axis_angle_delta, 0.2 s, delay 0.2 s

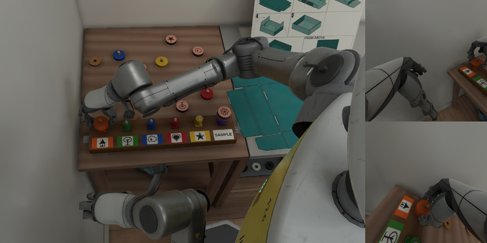R 605 -149 846, -1 0 -100, 89 46 -1, 38, tips 14 24 134, 26 77 136, 7 77 135, -11 43 66. L 410 46 926, 19 -29 -94, -86 -51 -2, 104, tips 9 10 133, 25 -112 135, 6 -113 135, -11 -113 131. Base. Camera 202 209 1718, 19 -48 -86, -88 -47 7

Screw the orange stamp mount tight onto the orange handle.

right position: 0.2 0.2 -0.1; rotation: -0.01 -0.01 -1.00 50.8; gripper: 2.3; thumb: 0.1 2.0 -0.5; index: -0.2 -1.2 -0.2; middle: 0.0 -0.9 -0.2; ring: 0.0 0.1 -0.3
left position: 0.0 0.1 0.0
base: 0.0 0.0 0.0
